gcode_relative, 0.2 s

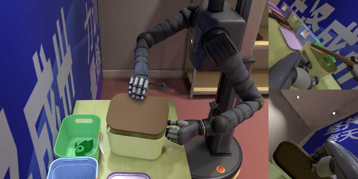R 408 398 185, 21 94 -26, -11 28 95, 0, tips 16 40 123, 21 53 125, 5 52 124, -12 49 121, -28 50 110. L 318 441 85, 87 -49 -11, -49 -87 0, 3, tips 15 -32 124, 16 -57 126, 6 -43 71, -10 -40 63, -21 -39 57. Camera 453 1259 814, -2 -83 -56, -100 2 1

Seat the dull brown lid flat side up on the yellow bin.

T1 G91 G1 X-1.2 Y0.6 Z-6.8 A1.2 B-0.4 C0.0 S0.0
T1 M100 (thumb) -0.4 -4.9 3.0
T1 M100 (index) 0.6 2.3 2.0
T1 M100 (middle) -0.2 1.2 1.1
T2 G91 G1 X0.0 Y0.0 Z0.0 A0.0 B0.0 C0.0 S0.0
